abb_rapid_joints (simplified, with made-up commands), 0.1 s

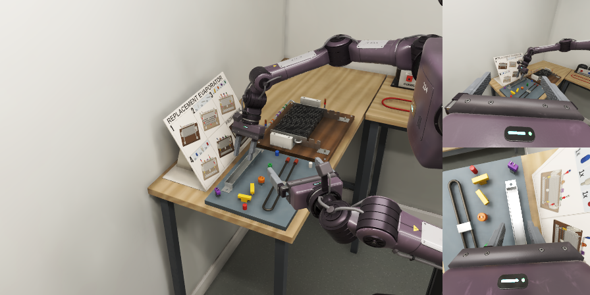R joints 78 37 -93 58 -57 13 -131, 641 -211 91, 18 37 -91, 90 -43 0, 48. L joints -20 59 38 115 -54 44 -124, 457 275 403, 44 -90 -7, -90 -44 -2, 110. Torso joints 881. Base. Camera 467 1142 1045, 15 -82 -56, -99 -15 -5
T_ROB_R: MoveAbsJ [77.6,36.7,-93.3,58.5,-57.5,13.5,-131.3], v10, fine, tool0;
T_ROB_R: g_MoveTo 48.1;
T_ROB_L: MoveAbsJ [-19.6,59.0,38.3,114.6,-53.5,44.1,-124.3], v10, fine, tool0;
T_ROB_L: g_MoveTo 110.0;
Set_torso [880.7];
Set_base [0.0,0.0,0.0];

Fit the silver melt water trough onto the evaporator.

T_ROB_R: MoveAbsJ [78.2,32.2,-95.6,52.1,-57.9,17.3,-136.4], v300, fine, tool0;
T_ROB_L: MoveAbsJ [-19.6,58.9,38.4,114.7,-53.6,44.1,-124.3], v10, fine, tool0;
